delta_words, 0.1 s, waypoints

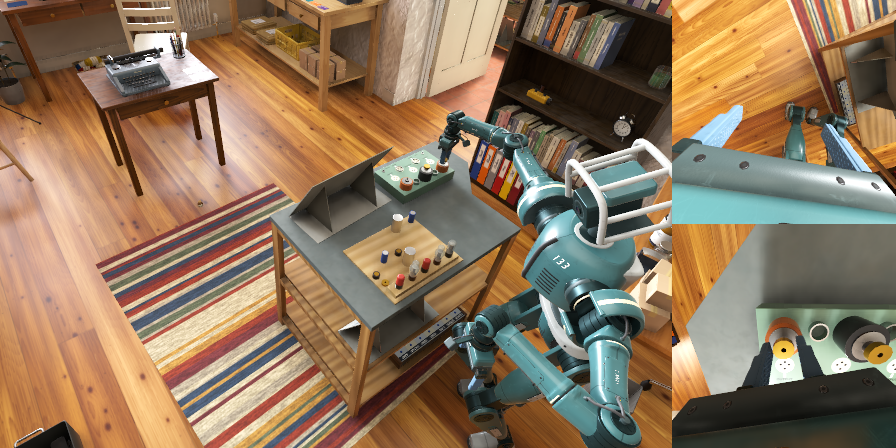R 553 1171 1623, 0 100 0, -63 0 -78, 33. L 411 1074 571, 0 100 0, 1 0 100, 110. Base. Camera 1282, 4 70 71, 100 -5 0

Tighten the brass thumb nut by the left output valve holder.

R up 1 ccw 15 L right 1 away 1 tipaway 0 B500500500
